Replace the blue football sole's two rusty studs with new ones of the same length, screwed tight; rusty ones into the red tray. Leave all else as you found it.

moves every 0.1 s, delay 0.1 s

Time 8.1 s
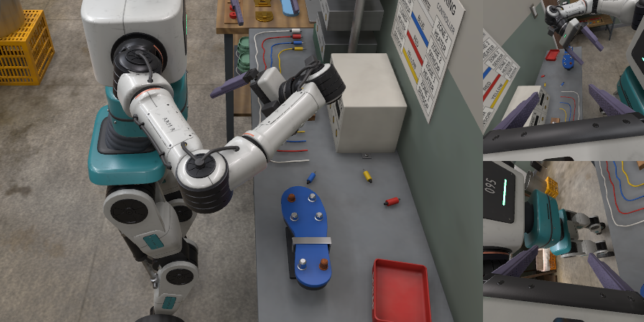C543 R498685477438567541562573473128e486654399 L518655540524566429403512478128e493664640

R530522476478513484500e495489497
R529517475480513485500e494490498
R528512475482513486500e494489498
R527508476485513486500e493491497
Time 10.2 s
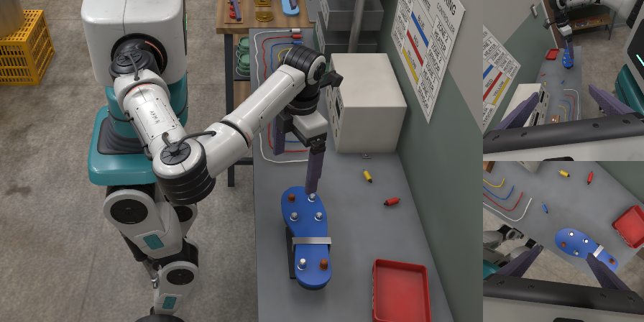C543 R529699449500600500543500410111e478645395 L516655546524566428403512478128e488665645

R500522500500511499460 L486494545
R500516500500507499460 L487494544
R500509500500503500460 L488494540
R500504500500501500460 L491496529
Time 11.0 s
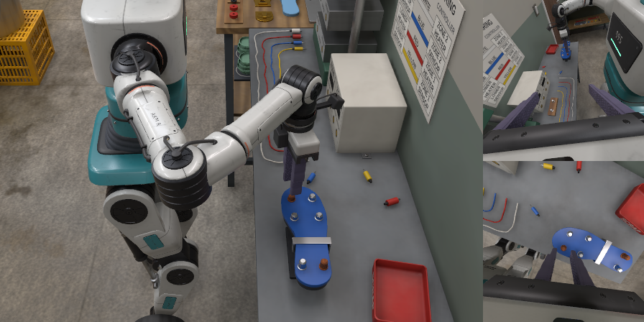C543 R529709449500600499526499404034e478647395 L508651574524565428403512478128e463666659

L500500500
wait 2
R500505500500500500497
R501510500500500500492
R501517500
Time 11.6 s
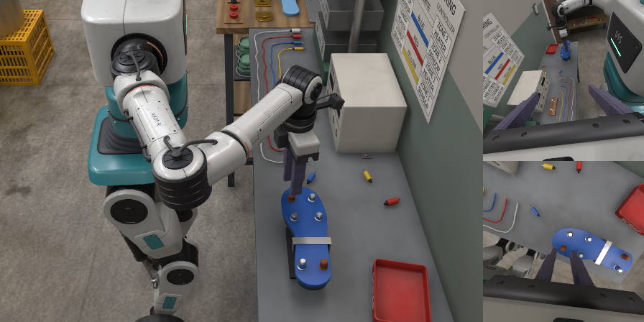C543 R529709449500600499527499404034e478647395 L507650574524566429403512478128e463665659

R501520500500500500491
R500517500
R500511499500504500500
R500505500500522500500
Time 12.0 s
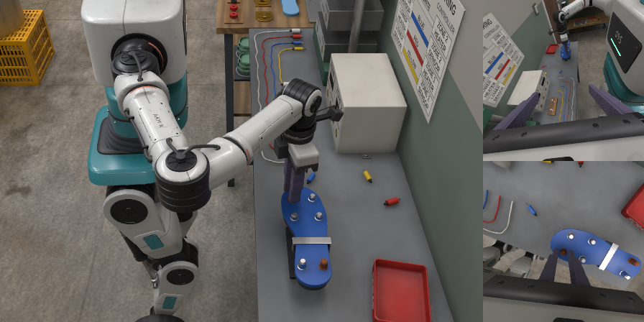C543 R530717449500600499527499404025e478649395 L508650574524566429403512478128e463665659

R500501500500541499500
R500500500500549499500e499498499
R500500500500551500500 Le502502499
R500500500500551500500
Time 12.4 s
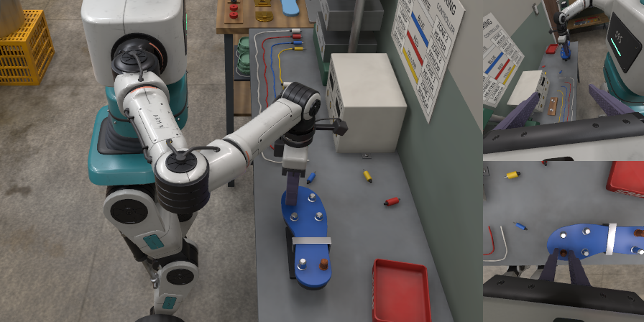C543 R529718449500600499476500403025e478649395 L508650574524566428403511478128e463665659

R500500500500551500500e499499499
R500500500500551500500
R500500500500552500500
R500500500500552500500
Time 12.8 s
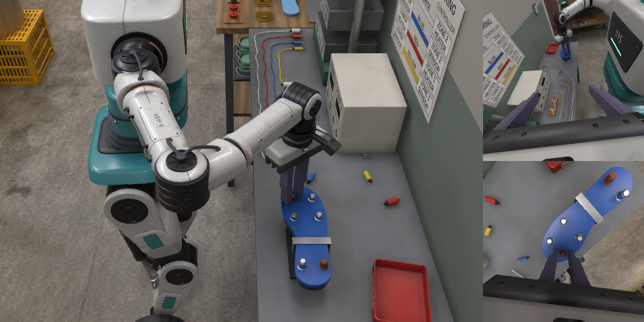C543 R529718449500600500415500447025e478649395 L508650574524566429403512478128e463666659

R501500500500551499500
R500500500500551500500
R500500500500548500500e500497500 Le501500500
R500500500500530500500
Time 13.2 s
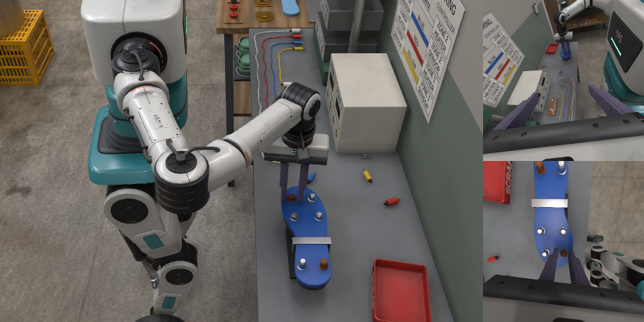C543 R530718449500600500402500522025e478650395 L507650574524566429403512478128e463666659

hold
hold
R500500500500500500475
hold
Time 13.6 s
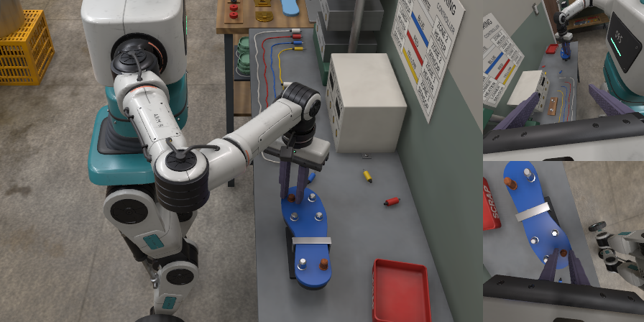C543 R530718449500600500412500547025e478649395 L508650574524566429403512478128e463666659

hold
hold
hold
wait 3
R500500500500476500500
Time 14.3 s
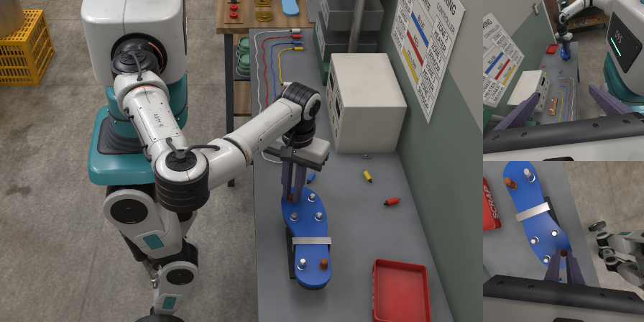C543 R530718449500600500412500547014e478649395 L508650574524566429403512478128e463666659

R500500500500453500500
R500500500500445500500
R500500500500444500500
R500500500500444500500
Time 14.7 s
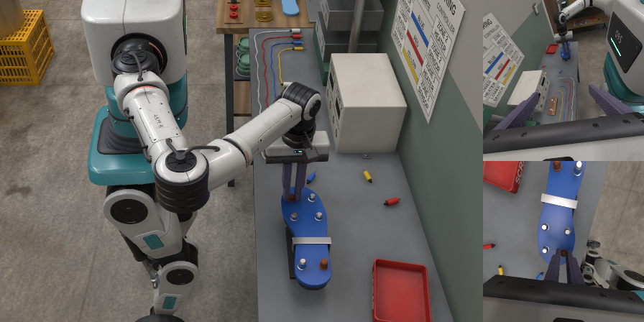C543 R530718449500600500401500483014e478649395 L508650574524566429403512478128e463666659

R500500500500445500500e500498499
R500500500500445500500
R500500500500444500500
R500500500500444500500
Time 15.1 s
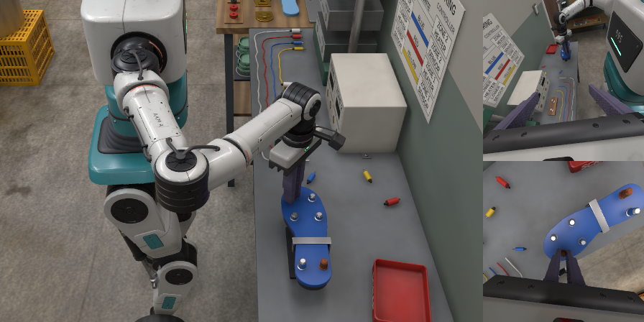C543 R529718449500600500446500416014e478649395 L507650574524566429403512478128e463665659

R500500500500444500500
R500500500500445500500
R500500500500445500500e500497500 Le500500501
R500500500500444500500
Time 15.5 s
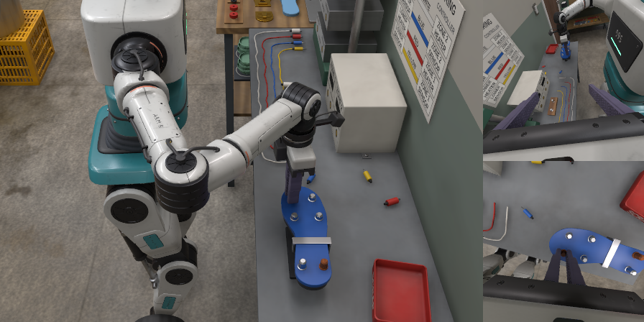C543 R529718449500600500527500404014e478650395 L508650574524566429403512478128e463665659

R500500500500444500500
R500500500500445500500
R500500500500445500500
R500500500500444500500
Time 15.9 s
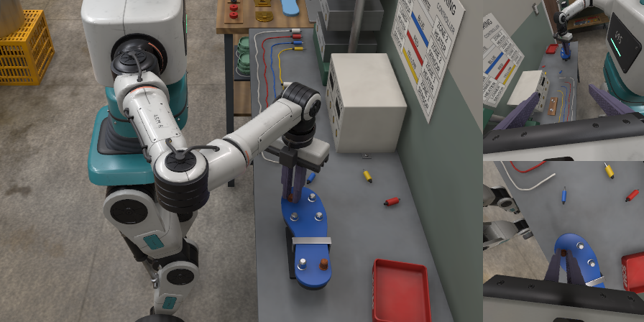C543 R529718449500600500589500455014e477649395 L508650574524566429403512478128e463665659

R500500500500444500500
R500500500500445500500e501498500
R500500500500445500500 Le502502499
R500500500500444500500
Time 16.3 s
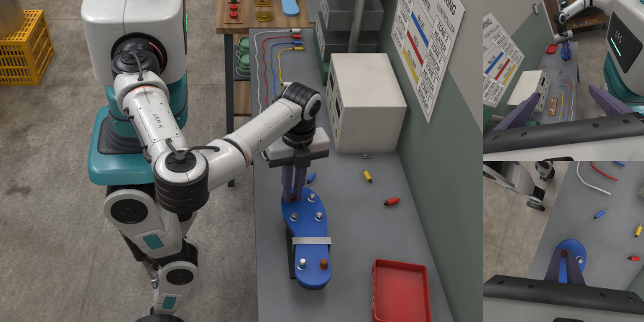C543 R530718449500600500593500536014e477649395 L508650574524566429403511478128e463665659

R500500500499444500500e501499500
R500500500499444500500
R500500500500445500500
R500500500500445500500
